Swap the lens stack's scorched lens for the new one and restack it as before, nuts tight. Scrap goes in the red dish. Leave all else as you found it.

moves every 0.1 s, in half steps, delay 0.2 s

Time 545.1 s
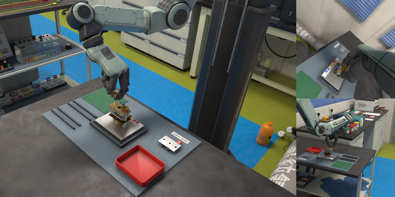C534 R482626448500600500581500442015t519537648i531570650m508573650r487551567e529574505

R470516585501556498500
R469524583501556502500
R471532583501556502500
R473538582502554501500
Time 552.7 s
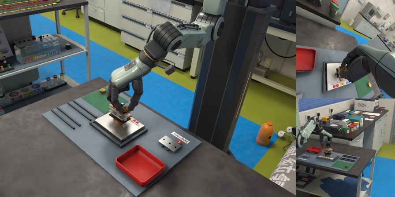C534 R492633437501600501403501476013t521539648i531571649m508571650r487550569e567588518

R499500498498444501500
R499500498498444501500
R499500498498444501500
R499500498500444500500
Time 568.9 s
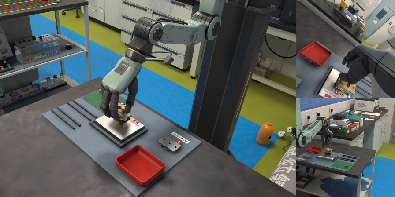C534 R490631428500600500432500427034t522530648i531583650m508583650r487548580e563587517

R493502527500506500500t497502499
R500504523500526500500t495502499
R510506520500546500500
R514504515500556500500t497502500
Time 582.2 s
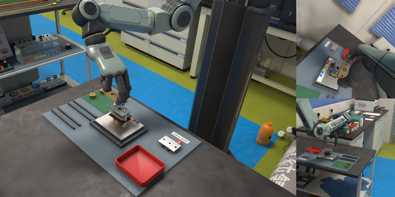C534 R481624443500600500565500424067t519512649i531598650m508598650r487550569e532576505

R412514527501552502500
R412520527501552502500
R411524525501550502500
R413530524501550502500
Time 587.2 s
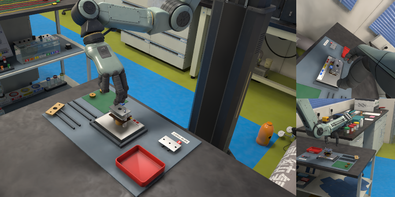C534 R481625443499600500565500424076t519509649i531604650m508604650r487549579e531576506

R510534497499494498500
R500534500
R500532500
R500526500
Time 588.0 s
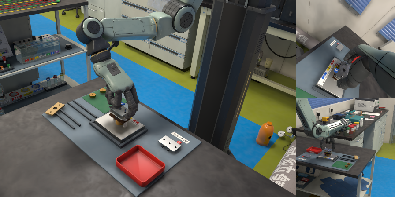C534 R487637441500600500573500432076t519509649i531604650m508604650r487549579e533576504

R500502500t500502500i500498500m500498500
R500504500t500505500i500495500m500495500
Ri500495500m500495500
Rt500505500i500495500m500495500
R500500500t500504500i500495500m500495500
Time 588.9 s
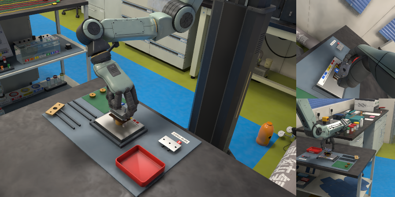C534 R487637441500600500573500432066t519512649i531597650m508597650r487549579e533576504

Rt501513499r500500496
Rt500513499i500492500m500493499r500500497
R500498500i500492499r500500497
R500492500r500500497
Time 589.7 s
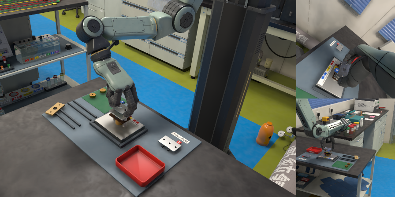C534 R487635441500600500573500432063t519515649i531597650m508597650r487549571e534576504

R496458501500504500500
R472464506500518500500
R445474511500536500500t501513499r499501499
R425490515499550498500
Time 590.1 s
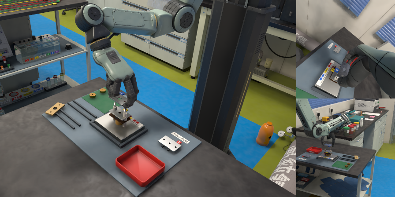C534 R487627441500600500572500431063t519515649i531597650m508597650r487550568e533576504

R414506518500558500500
R408516520500560500500
R409522517501560502500
R411530517501560502500
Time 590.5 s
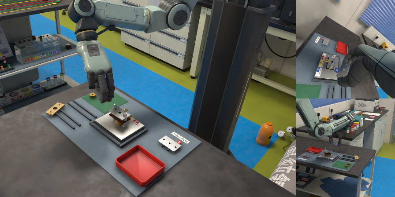C534 R469625445501600500539500408063t519515649i531597650m508597650r486551568e529575508

R413538516501558502500
R414546518499556502500
R419554516499554504500
R433566513501546504500
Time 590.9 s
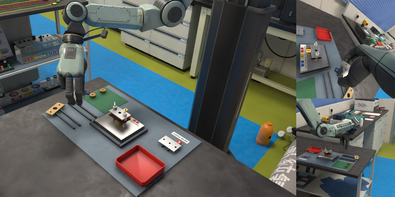C534 R449632448502600500495500400063t519515649i531597650m508597650r486551568e525574510

R449574510501536504500
R467568507501522504500
R485558504501510504500
R494540500
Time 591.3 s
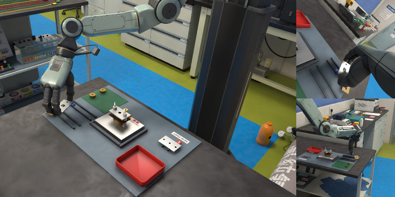C534 R436647451502600500464501407063t519515649i531597650m508597650r486551568e520571510

R502526499501502502500
R502510499
hold
hold
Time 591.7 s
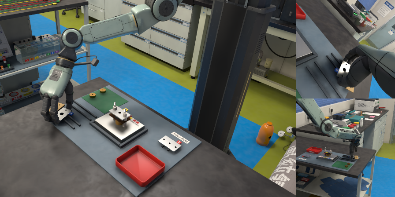C534 R434655451501600500461501408063t519515649i531597650m508597650r486551568e517568509

R500502500t501510499i500495500m499495499
Rt500503500i500498500m500498500
Rt500499500i500501500m500501500
R500500500
Ri500501500m500501500
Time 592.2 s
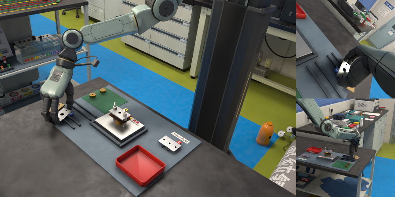C534 R434655451500600500461500408065t519513649i531597650m508597650r486551568e517568509

R499496498t500499500i500501500m500501500
R500486500t500497500i500503500m500504500
R500476500t500495500i500505500m500505500r500499503
R502474499t500497500r501498507
R502476499r501497508
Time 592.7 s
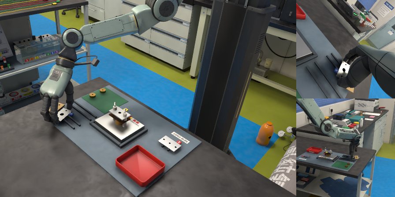C534 R434653451500600500461500408069t519511649i531599650m508599650r486551568e518569509

Rr500498507
R500496500r500499505
Rr500500503
Rt500501500
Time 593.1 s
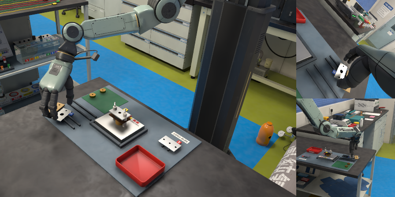C534 R434649451500600500461500408076t519509649i531603650m508603650r487548575e520570510

R500498500i500498500m500498500r500500501
R500486500t500504500i500495500m500495500
R504470499498498501500t500508500i500492500m500492500
R520452498500496500500t500510500i500490500m500490500
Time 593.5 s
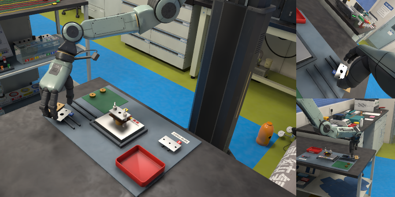C534 R435648451500600500461500408074t519509649i531602650m508602650r487548579e520570510

R536440496500494500500t500511500i500489500m500489500
R554438493500492500500t500510500i500489500m500489500
R574442492499488498500t500509500i500489500m500489500
R590450489501486498500t500510500i500489500m500489500
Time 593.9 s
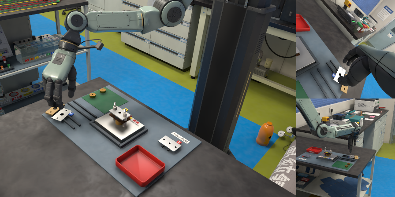C534 R440637451499600500464499407049t519521649i531589650m508589650r487548580e525574511

R601460488501484498500t500510500i500495500m500495500
R609470488499482498500t500500499m500499500
R613482487499482498500t500504499i500496499m500496499r500500499
R604496487501484498500t500501500i500498500m500498500r500501500
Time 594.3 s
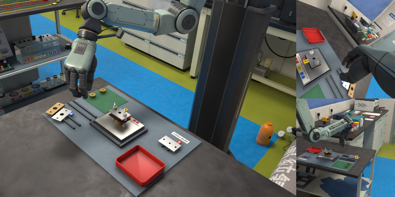C534 R460626449499600500474500403027t519533649i531578650m508579650r487548580e539581514

R585512491501486498500t500504500i500498500m500498500
R556526493499490498500t500501500r500500501
R526536497t500506499i499497499m500497499r500500499
R504538499t500502500i499500500m500499500r500499500
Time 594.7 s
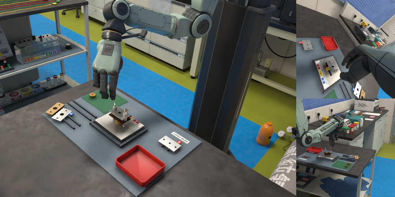C534 R481626447499600500485500401023t519534649i531576650m508576650r487549579e553586518

R500538500t500503500i500499500m500499500
R500534500t500499501i501501501m500502501r500500501
R502526499m500501500
R500516500i500501500m500501500
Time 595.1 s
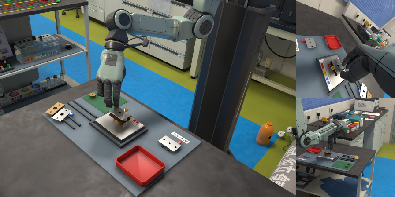C534 R482635446500600500486500401018t520538648i530575650m508575650r487548580e556586519

hold
hold
hold
R502502499t500504500i500497500m500497500
R502504499t500506500i500495500m500495500
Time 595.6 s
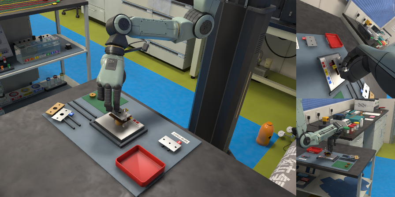C534 R482638446500600500486500401021t519536649i531576650m508576650r487548580e556586520

Rt500506500i500495500m500495500
Rt500506500i500495500m500495500
Rt500505500i500495500m500495500
Rt500500499i500495500m500495500
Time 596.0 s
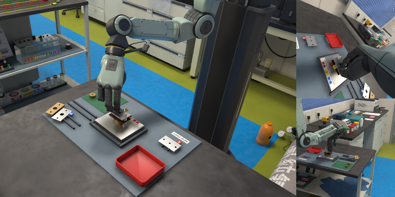C534 R483638446500600500486500401011t520542649i531572650m508572650r487548580e556586520

Ri500499500m500498500
Rt500506498i499499499m500499499r500500499
Rt501511497i499498498m500498498r500500496
Rt501511497i499497498
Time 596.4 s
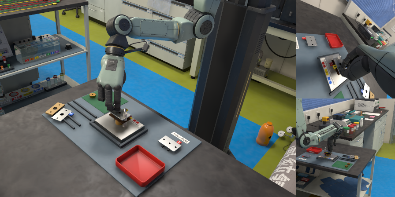C534 R483638446500600500486500401006t519543649i531568650m508567650r487548580e556586520

R500500500t501509498i499496499m500496498r500500496
Rt501508498r500500497
Rr500500497
Rr500501497
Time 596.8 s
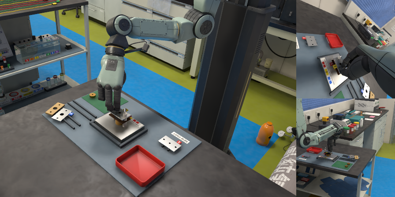C534 R483638446500600500486500401003t520546648i530568650m509568650r487548575e556586520

R500492500
R500482500r500501497
R500470500
R500460500m499496498r500501497
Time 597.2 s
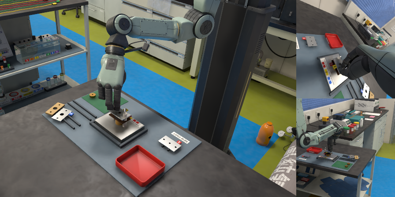C534 R483637446500600500486500401003t520546648i530568650m509568650r487549572e556586520

R500456500
R500460506
R491470536r500501499
R484482571
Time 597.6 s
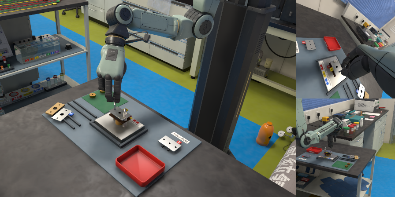C534 R483628446500600500486500401003t520546648i530568650m508568649r486550569e556586519

R480506599
R477528610
R475546611
R477562602
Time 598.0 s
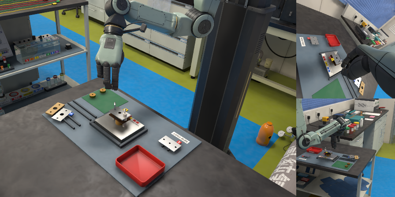C534 R479627463500600499486499401003t520546648i530568650m508568649r486551568e557587523

R482576584
R485584566
R490576540
R497562518
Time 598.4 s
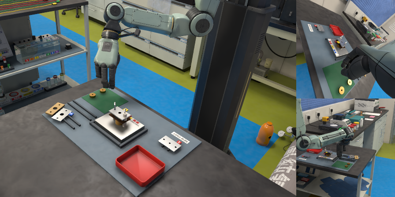C534 R474641484500600499486499401003t520546648i530568650m508568649r486551568e558587527

R499542504
R500524500
R500510500
hold
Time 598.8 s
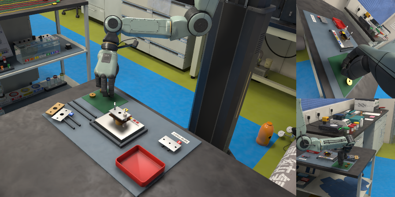C534 R473653488500600499486499401003t520546648i530568650m508568649r486551568e557587528

hold
hold
Rt500504499i500498499m500498499
R500502500t500499500i500499500m500499500
Ri500501500m500501500
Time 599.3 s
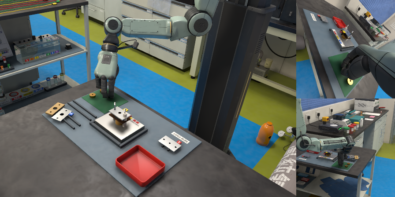C534 R473654488500600500486500401003t520546648i530568650m508568649r486551568e557587528

R500498500m500501500
Rt500499500i500502500m500502500
hold
Rt500495500i500505500m500505500r500500501
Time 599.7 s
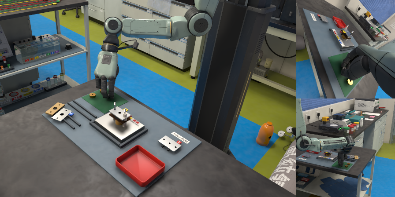C534 R473654488500600500486500401006t519544649i531569650m508569650r486551568e557587528

R500498500t500493500i500506500m500507500r500498505
R500488500m500505500r500499506
R501472498r500499507
R504450491t500498500r500499506
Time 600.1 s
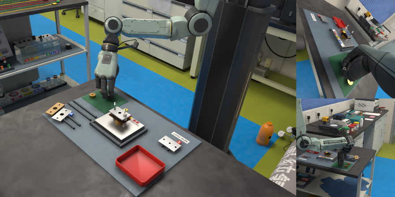C534 R473654488500600500486500401015t519540649i531574650m508574650r486551570e557587528

R508430477r500499505
R516424454r500499503
R525428433
R531438417
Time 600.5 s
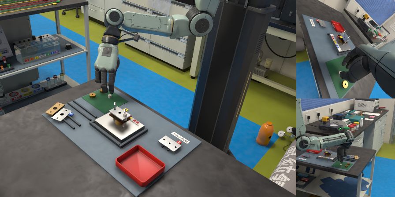C534 R474643485500600500486500401021t519536649i531576650m508576650r487549578e559587528

R534450407
R535462403
R534470399
R534480399
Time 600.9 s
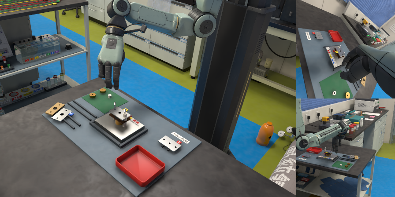C534 R481629468500600501486500401021t519536649i531576650m508576650r487548579e560588525

R535490403
R529506419
R521522440
R512532468
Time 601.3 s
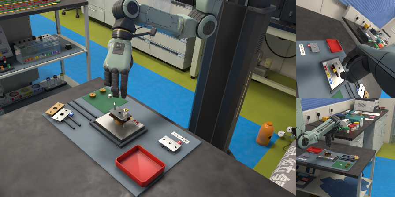C534 R489625446500600501486501401021t519536649i531576650m508576650r487548579e559587520

R504536491
R499538502
R499538502
R501530502
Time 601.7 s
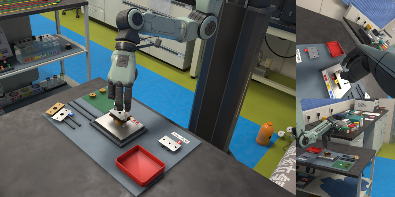C534 R492631437500600500486500401021t519536649i531576650m508576650r487548579e559587519

R500520500
R498510501
hold
hold
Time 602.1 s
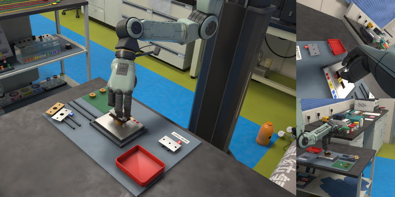C534 R492637438500600500486500401021t519536649i531576650m508576650r487548579e560587519

hold
R502502499t500503500i500496500m500497500
R502506499t500505500i500494500m500495500
Ri500494500
Rt500504500i500494500m500495500
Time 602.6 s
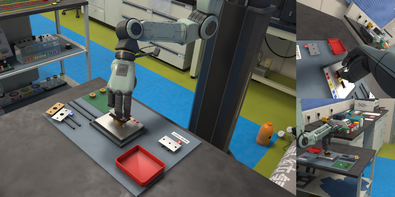C534 R492638438500600500486500401021t519536649i531576650m508576650r487548579e560587519

Rt500504500i500494500m500495500
Rt500504500i500493499m500495500
Rt500505500i500494499m500495500
Rt500501499i500498499m500499499
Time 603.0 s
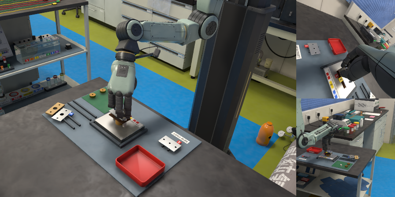C534 R492638438500600500486500401007t519542649i531568651m508569650r487548579e560587519

Rt501505498i499498499m500498498r500500499
Rt501509497i499497499m500496498r500500496
Ri499496499
Rt501507498m500496498r500500496
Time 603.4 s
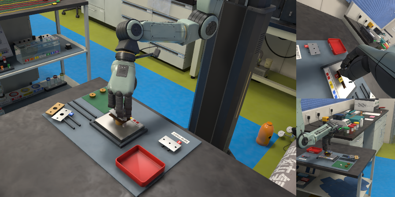C534 R492638438500600500486500401004t519543649i531565650m508568650r487548579e560587519

Ri499495498r500500497
R500498500r500500497
R500490500t500507498r500501497
R500482500
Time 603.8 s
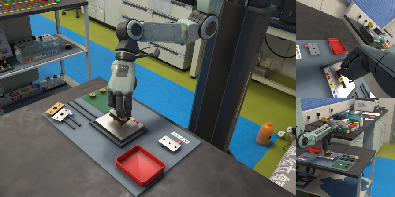C534 R492638438500600500486500401002t520545648i531564650m508567650r487548574e560587519

R501470502i499498499r500501497
R501462502
R500458500r500501497
R497458503
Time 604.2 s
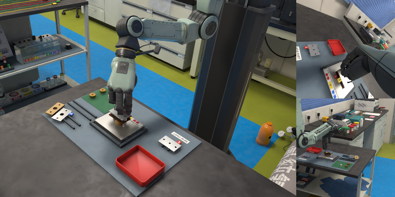C534 R492634438500600500486500401002t520545648i531563650m508567650r487550571e560587519

R480464526
R463476554i499497499r500501499
R450494574
R443512586
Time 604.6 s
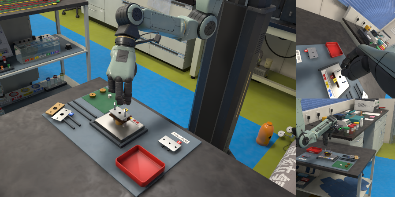C534 R490625440500600500486500401002t520545648i531564650m508567650r487550568e558587519

R440528589
R441538587502500499500
R446550582
R450560574
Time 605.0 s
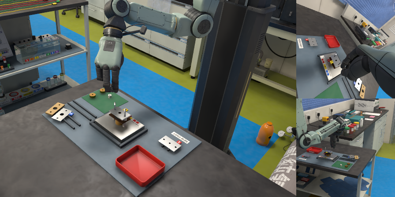C534 R478627458500600499486499401002t520545648i531564650m508567650r486551567e555586522

R459570561
R469574546
R482568526
R493554510
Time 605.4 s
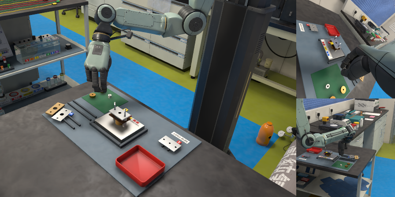C534 R467640475501600499486499401002t520545648i531564650m508567650r486551567e549585525

R499536502
R500522500
R502510499
R502504499
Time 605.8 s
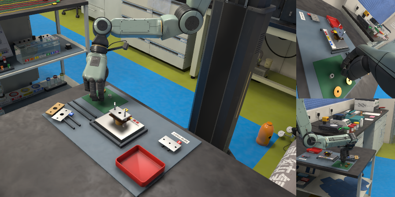C534 R464653478501600500486500401002t520545648i531564650m508567650r486551567e547585525

hold
hold
R500500500t500505499i499498500
Rt500502500i500499500m500499500
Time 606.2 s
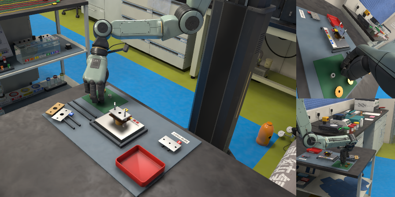C534 R464654478500600500486500401002t520545648i531564650m508567650r486551567e547585525

Rt500499500i500500499m500501500
Ri500501500
Ri500501500m500501500
Rt500499500i500502500m500501500
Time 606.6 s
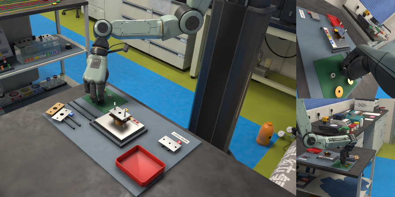C534 R464654478500600500486500401003t519544649i531564650m508568650r486551567e547585525

R500498500t500497500i500503500m500503500
R500496500t500492500i500510500m500507500r500499504
R500484500t500490500i500513500m500510500r500499506
R502470499t500489500i500513500m500511500r500499507
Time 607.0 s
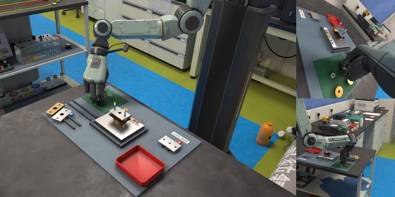C534 R464654478500600500486500401007t519542649i531567650m508570650r486551567e547585525

R506448492500494500500t500489500i500511500m500510500r500499507
R510430483500486500500t500489500i500510500m500510500r500499506
R519426465500474500500t500489500i499511500m500510500r500499504
R531430448499462498500t500489500i499511500m500511500r500499502
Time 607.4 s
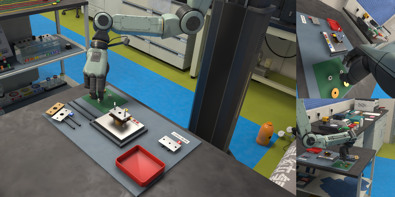C534 R465645477500600500489500401037t519528649i531584650m508584650r487549576e548585525

R539442437499454498500t500489500i500511500m500511500
R541452430499450498500t500488500i500511500m500511500
R544464427499446498500t500493500i500507500
R544472426499444498500
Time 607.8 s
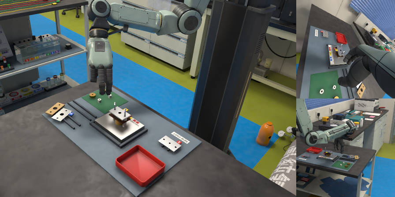C534 R471632467499600500514500401062t519516649i531596650m508597650r487548579e544583521

R544480426499444498500
R544488427499446498500
R537504440499456498500
R529518455500468500500
